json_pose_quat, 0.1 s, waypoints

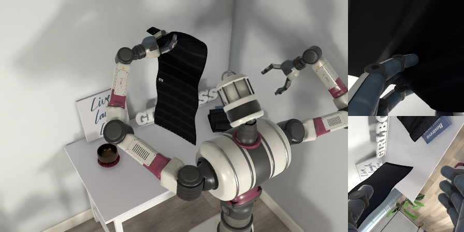R 378 -448 1233, 48 42 -76, -74 -26 -62, 98, tips 0 -59 146, 23 57 147, 0 57 147, -23 57 147. L 589 -20 1501, 0 -100 6, 44 5 90, 0, tips 0 6 143, 23 7 143, 0 -10 150, -23 12 141. Camera -673 724 2370, 64 -38 -67, -52 -85 -2
{"right": {"position": [0.378, -0.448, 1.233], "rotation": [0.330, -0.789, 0.510, -0.094], "gripper": 0.098, "thumb": [0.000, -0.059, 0.146], "index": [0.023, 0.057, 0.147], "middle": [0.000, 0.057, 0.147], "ring": [-0.023, 0.057, 0.147]}, "left": {"position": [0.589, -0.020, 1.501], "rotation": [0.708, 0.669, 0.153, -0.165], "gripper": 0.000, "thumb": [0.000, 0.006, 0.143], "index": [0.023, 0.007, 0.143], "middle": [0.000, -0.010, 0.150], "ring": [-0.023, 0.012, 0.141]}}

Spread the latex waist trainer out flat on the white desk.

{"right": {"position": [0.378, -0.447, 1.234], "gripper": 0.099, "thumb": [0.000, -0.059, 0.145]}, "left": {"position": [0.580, -0.018, 1.501], "rotation": [0.704, 0.663, 0.160, -0.198], "thumb": [0.000, -0.013, 0.132], "index": [0.023, 0.012, 0.140], "middle": [0.000, 0.012, 0.140], "ring": [-0.023, 0.012, 0.140]}}
